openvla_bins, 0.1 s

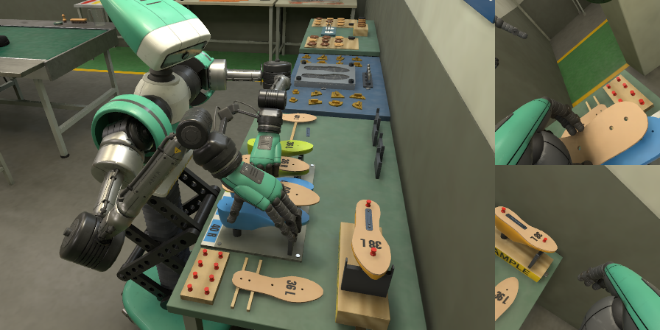R 28 105 680, 3 83 56, 97 11 -21, 96, tips 15 -12 123, 21 106 124, 4 106 125, -13 107 122, -28 104 102. L 31 50 970, 3 83 56, 22 -55 80, 41, tips 14 -18 124, 23 -73 125, 6 -76 125, -10 -43 56, -22 -42 51. Base. Camera 802, -3 -83 -56

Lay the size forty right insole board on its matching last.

128 128 128 128 128 128 255 128 128 128 128 128 128 128 128 128 128 128 128 128 128 128 127 134 132 128 128 128 69 128 128 128 128 128 128 128 128 128 128 128 128 128 128 128 128 128 128
